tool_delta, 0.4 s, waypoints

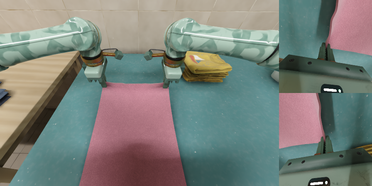R 112 331 338, -1 99 10, 0 -10 99, 3. L -153 329 342, 0 99 11, 0 11 -99, 3. Base. Head 0 49. Camera 399, 0 75 66, 100 0 0

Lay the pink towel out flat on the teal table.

R497586529503500501502 L501413529498501500501 B500500500 E500500
